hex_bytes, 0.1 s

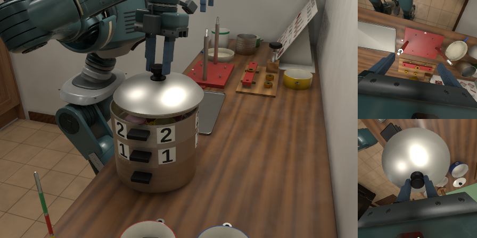R -46 269 714, -9 98 -15, 84 -1 -54, 33. L 109 254 1336, 0 100 0, 32 0 95, 110. Base. Camera 552, 0 49 87, 100 0 0

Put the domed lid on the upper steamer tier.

8047EE845800800800BA9800800800800800800000800800800
